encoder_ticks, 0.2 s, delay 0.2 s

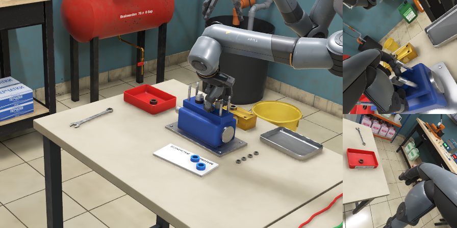R joints 9 10 -18 135 -1 -106 22, 480 -174 263, 0 0 -100, 100 0 0, 96, tips 17 -13 122, 29 106 123, 6 107 125, -18 107 121. L joints 33 57 -38 91 103 -84 -98, 512 241 104, 11 -8 -99, 53 85 -1, 14, tips 16 -25 108, 26 -66 109, 6 -45 64, -14 -43 56. Torso joints 738. Base. Camera 634 1745 787, 0 -90 -43, -100 -3 5
2156,2157,1849,3584,2031,840,2297,96,17,-13,122,29,106,123,6,107,125,-18,107,121,2425,2694,1617,3084,3215,1095,935,14,16,-25,108,26,-66,109,6,-45,64,-14,-43,56,738,0,0,2048

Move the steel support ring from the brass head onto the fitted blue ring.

2156,2157,1849,3584,2031,840,2297,96,17,-13,122,29,106,124,6,107,125,-18,107,121,2425,2694,1617,3083,3215,1095,935,20,17,-21,108,26,-70,109,6,-45,72,-13,-41,63,738,0,0,2048
